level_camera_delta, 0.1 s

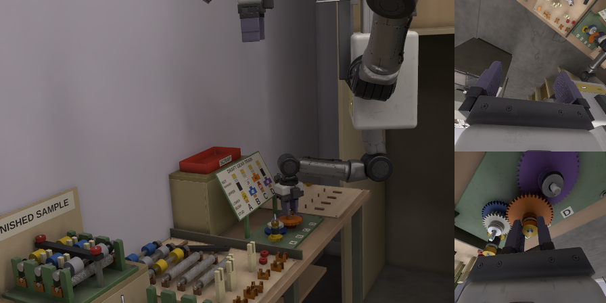R 187 680 1831, 0 100 0, 86 0 50, 25. L 59 26 1224, 0 100 0, 17 0 98, 94. Base. Camera 756, -2 23 97, 100 7 0

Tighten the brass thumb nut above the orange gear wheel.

R500500500500538500475 L500500500 B500500500
